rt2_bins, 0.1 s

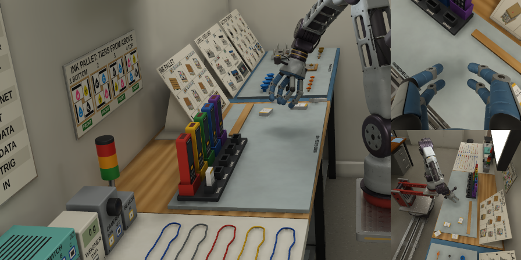R 665 -297 920, 36 34 -87, 69 -73 0, 46, tips 18 -31 146, 18 31 146, -18 31 147, -18 -31 147. Base. Camera 406 1586 1506, 28 -90 -33, -96 -26 -11

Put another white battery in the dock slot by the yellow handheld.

0 124 106 127 135 118 106 161 128 128 128 128 128 128 128 128 128 128 128 128 128 128 128
